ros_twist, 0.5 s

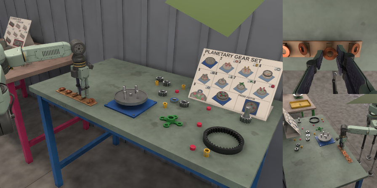R 746 91 49, 0 0 -100, -16 -99 0, 31. Base. Camera -124 -720 600, 80 42 -44, 47 -88 1

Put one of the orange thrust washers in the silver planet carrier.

twist: {linear: {x: 0.025, y: -0.177, z: 0.101}, angular: {x: -0.01, y: 0.00, z: 0.02}}
gripper: {position: 0.022}
cmd_vel: {linear: {x: 0.000, y: 0.000}, angular: {z: 0.000}}
